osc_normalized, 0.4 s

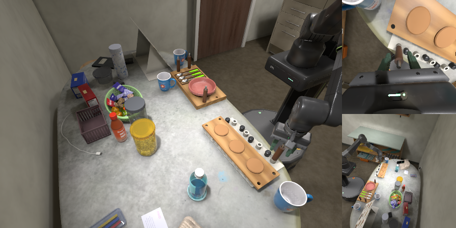R 528 349 95, 0 -1 -100, 56 -83 1, 46. Base. Camera 1053 553 748, -25 -64 -73, -91 41 -5

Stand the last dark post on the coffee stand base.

[0.000, -0.001, -0.001, 0.004, 0.000, 0.000, 1.00, 0.000, 0.000, 0.000]
